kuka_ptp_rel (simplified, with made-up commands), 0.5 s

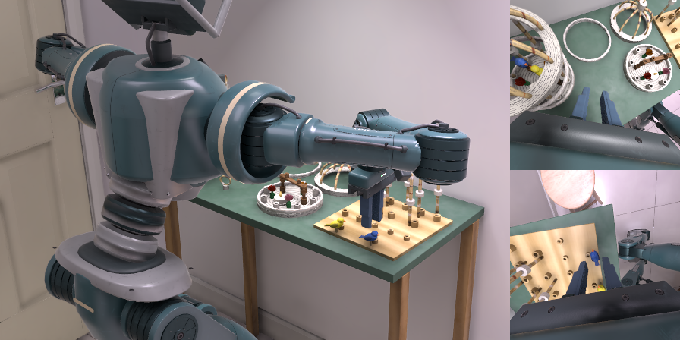R joints 93 73 -106 132 -98 80 -32, 327 -274 75, 0 0 -100, -100 -3 0, 27. L joints 91 78 -104 138 64 -51 29, 384 210 110, 43 -34 -84, -62 -79 0, 21. Torso joints 245. Base. Camera -906 -1119 864, 66 63 -41, 68 -73 -4

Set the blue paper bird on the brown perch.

R: PTP_REL {A1 -1.24, A2 -0.29, A3 -0.69, A4 -0.43, A5 -1.48, A6 -1.21, A7 0.15}
L: PTP_REL {A1 -0.10, A2 0.11, A3 -0.03, A4 0.01, A5 0.01, A6 0.27, A7 -0.01}
